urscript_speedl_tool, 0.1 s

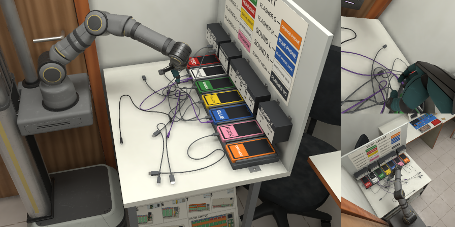R 11 835 1185, 13 99 3, -24 0 97, 12, tips 15 22 90, 14 57 92, 6 36 62. Base. Camera 1760, -1 65 76, 100 1 0

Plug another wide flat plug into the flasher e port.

speedl(in_tool([0.014, -0.004, 0.014, 0.09, 0.15, 0.95]), a=5)
rq_move(231)
set_thumb([0.000, 0.000, 0.000])
set_index([0.000, 0.000, 0.000])
set_middle([0.000, 0.000, 0.000])
set_base([0.000, 0.000, 0.00])
